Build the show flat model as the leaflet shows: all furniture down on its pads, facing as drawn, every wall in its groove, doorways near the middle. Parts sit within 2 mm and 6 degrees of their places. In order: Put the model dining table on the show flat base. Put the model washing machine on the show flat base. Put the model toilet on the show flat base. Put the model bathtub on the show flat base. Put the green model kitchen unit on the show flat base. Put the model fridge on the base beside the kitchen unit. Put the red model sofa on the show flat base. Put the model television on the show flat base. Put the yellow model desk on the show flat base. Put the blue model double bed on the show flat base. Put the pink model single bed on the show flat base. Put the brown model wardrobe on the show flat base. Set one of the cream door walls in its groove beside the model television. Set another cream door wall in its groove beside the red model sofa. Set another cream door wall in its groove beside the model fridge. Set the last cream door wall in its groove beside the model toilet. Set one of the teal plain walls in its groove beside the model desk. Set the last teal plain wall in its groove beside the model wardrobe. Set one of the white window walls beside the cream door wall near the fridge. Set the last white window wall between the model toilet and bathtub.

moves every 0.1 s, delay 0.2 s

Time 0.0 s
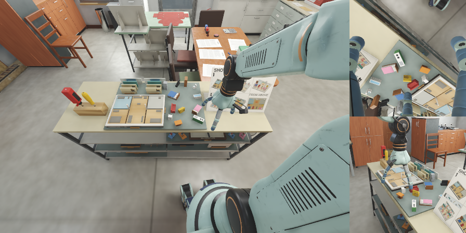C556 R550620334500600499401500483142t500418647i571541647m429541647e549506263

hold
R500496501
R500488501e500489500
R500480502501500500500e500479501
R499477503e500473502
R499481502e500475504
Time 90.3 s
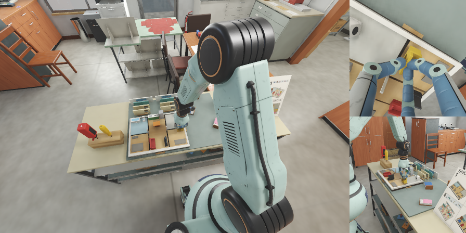C556 R509672346498600504516504401001t500488646i506504646m494504646e526530308

R500505500
R500504500
R500502500
hold
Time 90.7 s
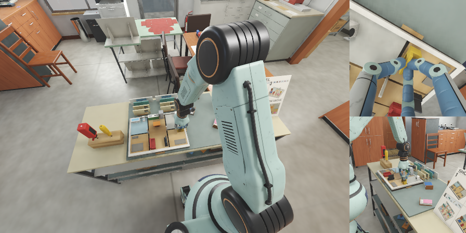C556 R509674346498600504516504401001t500488646i506504646m494504646e526532309

hold
R500502500499500500500t500507497i492495495m508495495
Rt500502499i498499499m502499499
Rt500498500i501501500m499501500
Rt500496500i503502500m497502500
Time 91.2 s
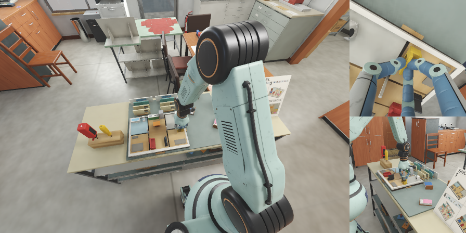C556 R509674346498600504516504401002t500488646i506504646m494505646e526532310

Rt500496500i504502500m496502500
hold
Rt500501500
Rt500501500
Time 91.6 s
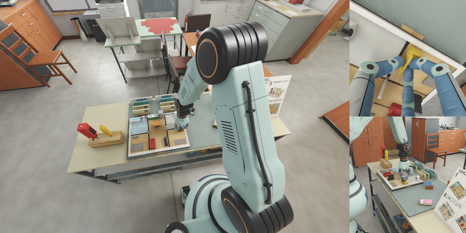C556 R509674346498600503516504401009t500484647i508506646m491507646e526532310

R500498500
R500492500
R500487499i503501500m498501500
R500485499i504501500m497501500
R500486500
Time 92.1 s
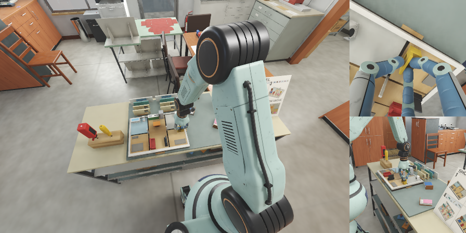C556 R509673346498600503516504401011t500484647i510507646m489507646e526531309

R500492500m498500501
hold
hold
R501497503500504500500t500497500i502502500m498501500
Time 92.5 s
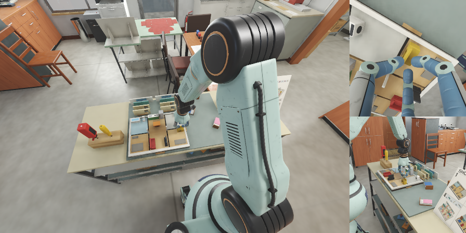C556 R509667346498600503516504401015t500484647i514508646m487508646e527528305

R503494507500510500500t500485500i512507501m488507500
R507495514499518500500t500474500i522513501m477513500
R510497520499527501500t500473500i524514500m475514500
R514498527499537501500
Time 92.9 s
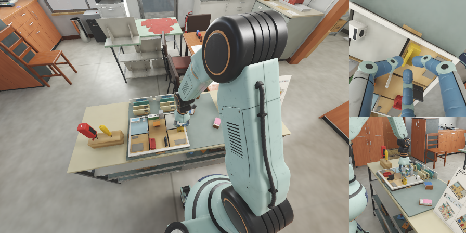C556 R509666347498600504511504401018t500483647i515508646m486509647e528527305

R517498533498545501500
R519499537498550500500i504502500
R519500538498551500500
R518500536499550500500
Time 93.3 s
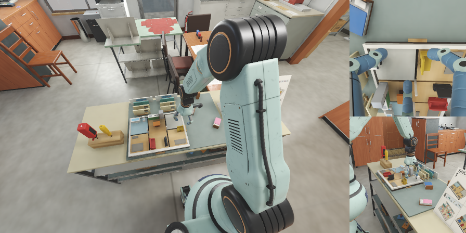C556 R515665359499600502457501410075t500454647i539523647m460523647e532530310

R518500536499550500500
R517503536499549499500
R517508534499547499500
R514515529500540499500
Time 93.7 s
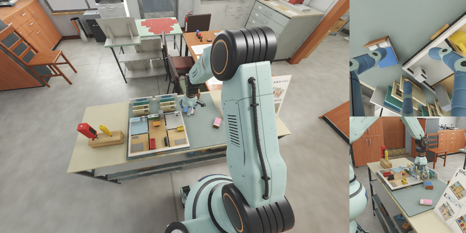C556 R523665375500600500406500466078t500453647i541523647m459523647e536537317

R510520521500529500500
R506521512500517500500
R503518505501506500500
R500511501
